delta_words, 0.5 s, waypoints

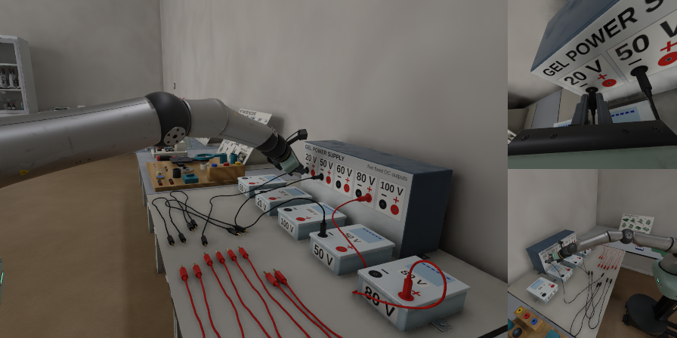R 165 251 987, 59 54 60, 32 52 -79, 13. Base. Camera 375, 1 25 97, 100 -3 0

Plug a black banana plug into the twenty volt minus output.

R right 13 up 2 away 2 tipright 1 close 13 B500500500
